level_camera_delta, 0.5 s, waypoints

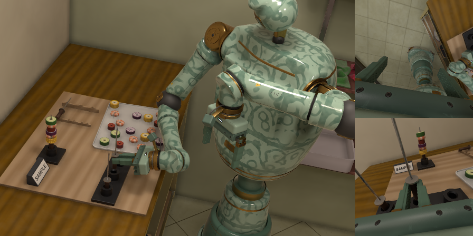R -73 1149 1495, -96 21 17, 18 0 98, 15. L 216 841 1171, 0 100 0, -59 0 81, 110. Base. Camera 1254, 6 54 84, 99 -12 0

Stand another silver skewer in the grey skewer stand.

R501503499501499500485 L500500501 B500500500
